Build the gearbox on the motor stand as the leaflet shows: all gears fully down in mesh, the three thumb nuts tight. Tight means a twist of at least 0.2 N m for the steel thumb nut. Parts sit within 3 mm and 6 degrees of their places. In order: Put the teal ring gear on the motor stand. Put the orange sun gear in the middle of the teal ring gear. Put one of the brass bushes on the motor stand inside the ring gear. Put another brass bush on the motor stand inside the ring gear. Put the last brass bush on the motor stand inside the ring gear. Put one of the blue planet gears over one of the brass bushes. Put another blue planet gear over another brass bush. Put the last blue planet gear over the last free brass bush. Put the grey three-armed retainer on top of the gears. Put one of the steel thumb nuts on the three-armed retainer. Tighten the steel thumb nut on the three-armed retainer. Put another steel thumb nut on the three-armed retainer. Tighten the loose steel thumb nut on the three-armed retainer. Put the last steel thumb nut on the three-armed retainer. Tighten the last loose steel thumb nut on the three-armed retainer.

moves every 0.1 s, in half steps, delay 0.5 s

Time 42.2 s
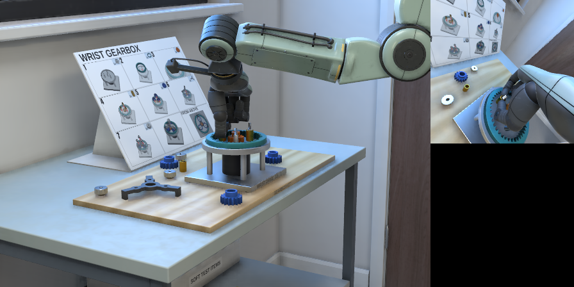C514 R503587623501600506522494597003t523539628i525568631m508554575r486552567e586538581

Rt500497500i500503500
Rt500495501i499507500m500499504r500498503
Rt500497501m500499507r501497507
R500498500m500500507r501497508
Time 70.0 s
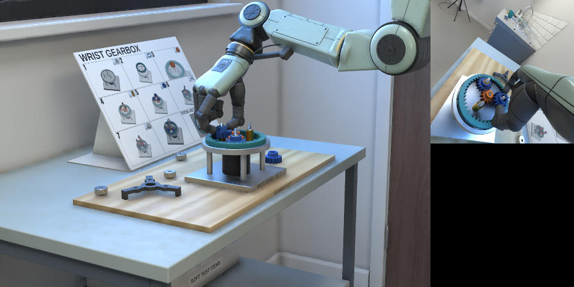C514 R501586623495600501428497430020t523529629i523582630m508553581r486550572e588538593

Rt500499500i500501500m500500501
R500500500m500500501
Rt500498500i500502500
hold
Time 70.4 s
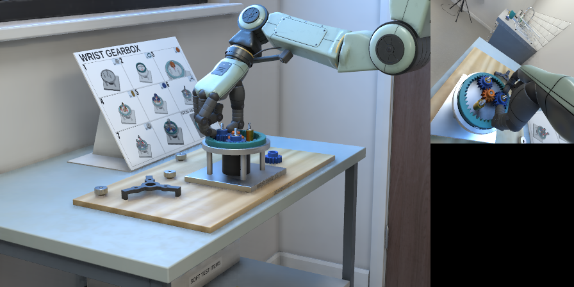C514 R501587623495600501429497430020t522528629i523582630m508553581r486550572e587538593

Rt500497500i499504500
Rt500496500i499507500m500500502r500499502
Ri499507501m500500505r500499505
R500498500i499506501m500500506r500499506
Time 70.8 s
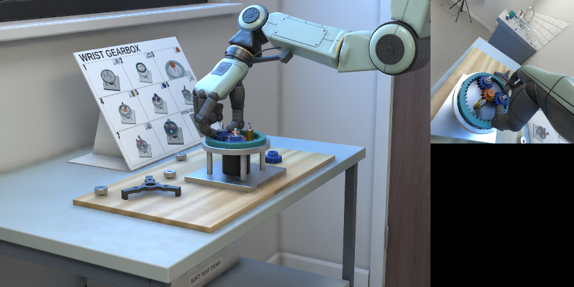C514 R501587623495600501429497430022t522527629i523583630m508553581r486550572e587538593

R500484500m500500505
R501466502m500500503r500499503
R507450508500508500500i500499500m500500502
R521448518499522498500i500497500
R543478538497540499500
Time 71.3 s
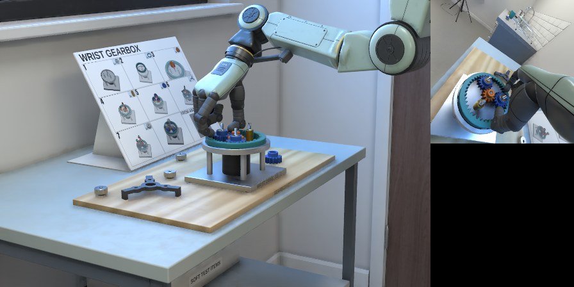C514 R501587623495600501429497430029t522523629i522589630m508553585r486549575e587538593

R561514555497554499500
R573538566497564499500
R579550568497570499500
R578556566499572498500
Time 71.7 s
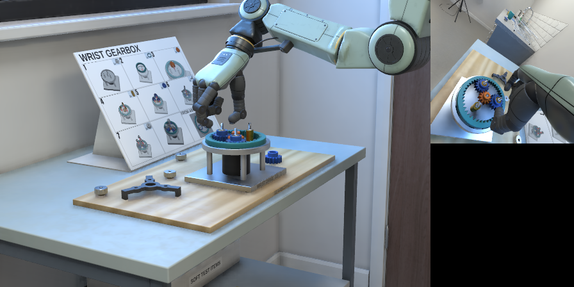C514 R502579625495600501425497434030t522523629i522592631m508552589r486548579e589538593

R570554562499568498500
R556554551499556498500
R540552535501542497500
R521542518504526499500
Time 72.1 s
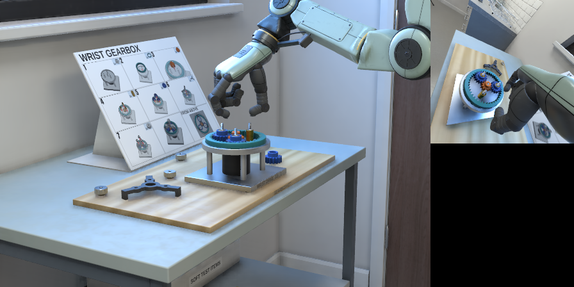C514 R515582637496600500405496471029t522523629i522589631m508553589r486548579e601540584

R509530507502512499500
R503514501502504499500
hold
R500502500
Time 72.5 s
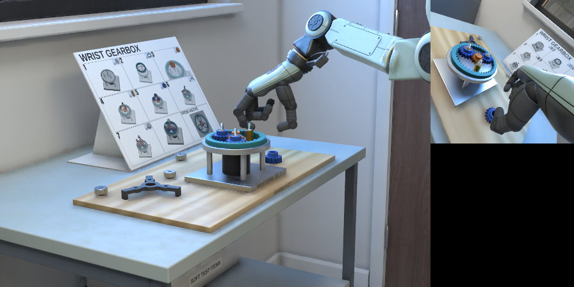C514 R529593649497600499401497516029t522523629i522589631m508553589r486548579e607540576

hold
hold
hold
R502506499500508500500t498498503i499502503
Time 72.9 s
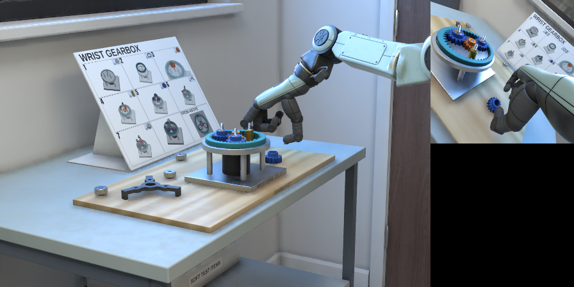C514 R531598651497600500403497525029t522523629i522589631m508553589r486548579e608540574

R503514501500516500500
R503522501500516500500t499498502
R502528499500510500500
R502528499
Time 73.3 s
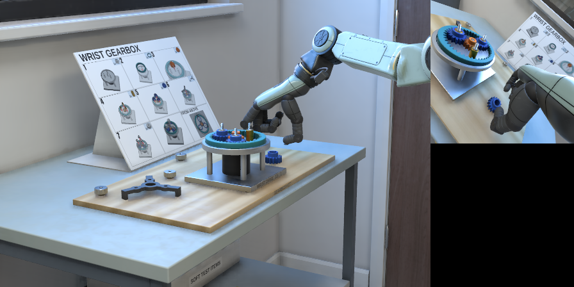C514 R531599651497600501403497525029t522523629i522589631m508553589r486548579e608540574

R500524500500502500500
R500516500
R499508498
R500502500
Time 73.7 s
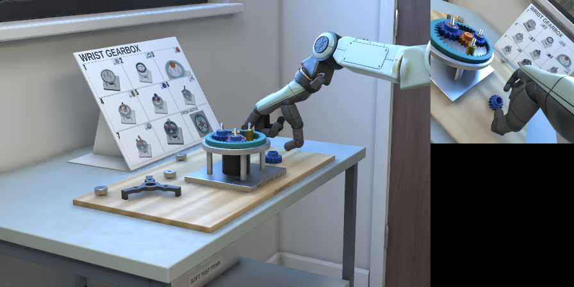C514 R531603651498600501406498534033t521520632i521591634m508553589r486548579e609540573

hold
R500500500
hold
Rt501503497i501499497
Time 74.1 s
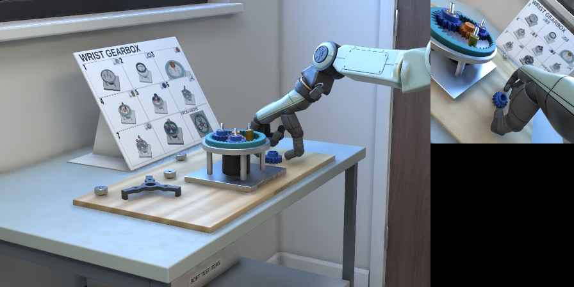C514 R532607651498600500406498535033t521520632i521591634m508553589r486548579e609540573

R500500500t501506497i501496497
Ri501496497
Ri500496499
Ri500495500
Rt500501500i500495500
Rt500503500i500495500
Rt500504500i501495500
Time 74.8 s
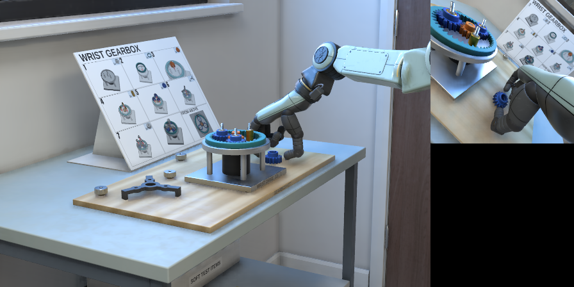C514 R532607651498600501406498535027t522524629i522589631m508553589r486548579e609540573

Rt500500499i500499500
Rt500502499i500498499m500500499r500500499
Rt500503499i500497498m500500496r500501497
Ri501496499r501500496
